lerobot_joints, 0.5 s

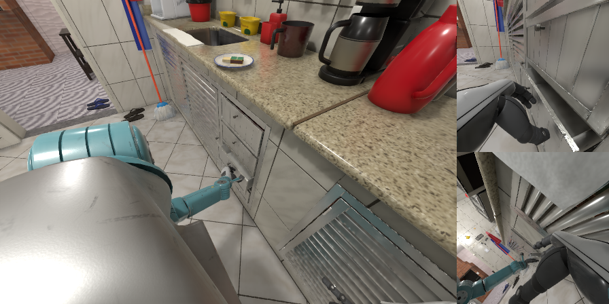R joints 72 37 -123 75 -143 -63 -78, 400 -71 288, -51 86 7, 86 51 1, 70, tips 15 -12 123, 21 106 124, 5 40 64. L joints 12 12 7 71 -49 -32 138, 502 465 99, 67 0 -74, -1 -100 0, 56, tips 15 -11 124, 21 -82 126, 4 -82 126. Torso joints 90. Camera 216 68 828, 34 58 -74, 86 -51 0
{"right_j1.pos": 71.7, "right_j2.pos": 37.4, "right_j3.pos": -122.9, "right_j4.pos": 75.0, "right_j5.pos": -142.7, "right_j6.pos": -62.9, "right_j7.pos": -77.9, "right_grip.pos": 73, "right_thumb_x.pos": 15.2, "right_thumb_y.pos": -12.3, "right_thumb_z.pos": 123.0, "right_index_x.pos": 21.1, "right_index_y.pos": 105.6, "right_index_z.pos": 124.2, "right_middle_x.pos": 5.1, "right_middle_y.pos": 40.0, "right_middle_z.pos": 63.9, "left_j1.pos": 11.8, "left_j2.pos": 11.7, "left_j3.pos": 7.5, "left_j4.pos": 70.9, "left_j5.pos": -48.5, "left_j6.pos": -32.2, "left_j7.pos": 138.1, "left_grip.pos": 59, "left_thumb_x.pos": 15.3, "left_thumb_y.pos": -10.7, "left_thumb_z.pos": 124.4, "left_index_x.pos": 21.3, "left_index_y.pos": -82.3, "left_index_z.pos": 125.7, "left_middle_x.pos": 4.2, "left_middle_y.pos": -81.9, "left_middle_z.pos": 125.6, "t1.pos": 90.1}

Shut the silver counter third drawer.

{"right_j1.pos": 71.7, "right_j2.pos": 37.2, "right_j3.pos": -122.9, "right_j4.pos": 74.7, "right_j5.pos": -142.7, "right_j6.pos": -62.9, "right_j7.pos": -77.8, "right_grip.pos": 73, "right_thumb_x.pos": 15.0, "right_thumb_y.pos": -12.0, "right_thumb_z.pos": 123.1, "right_index_x.pos": 21.2, "right_index_y.pos": 105.6, "right_index_z.pos": 124.3, "right_middle_x.pos": 5.1, "right_middle_y.pos": 39.5, "right_middle_z.pos": 64.1, "left_j1.pos": 19.7, "left_j2.pos": 11.1, "left_j3.pos": 7.4, "left_j4.pos": 61.9, "left_j5.pos": -54.3, "left_j6.pos": -29.7, "left_j7.pos": 142.7, "left_grip.pos": 59, "left_thumb_x.pos": 15.4, "left_thumb_y.pos": -11.2, "left_thumb_z.pos": 124.4, "left_index_x.pos": 23.1, "left_index_y.pos": -82.0, "left_index_z.pos": 124.7, "left_middle_x.pos": 4.3, "left_middle_y.pos": -81.9, "left_middle_z.pos": 125.6, "t1.pos": 90.3}
